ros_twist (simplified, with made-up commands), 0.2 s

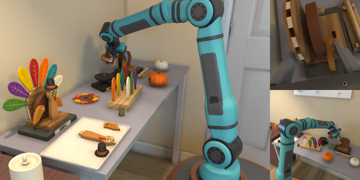R 687 -381 111, -5 -64 -77, -100 8 0, 68. Base. Camera 109 1137 556, 28 -88 -37, -95 -31 2

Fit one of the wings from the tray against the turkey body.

twist: {linear: {x: 0.002, y: 0.001, z: 0.002}, angular: {x: -0.03, y: -0.01, z: 0.00}}
gripper: {position: 0.048}
cmd_vel: {linear: {x: 0.000, y: 0.000}, angular: {z: 0.00}}
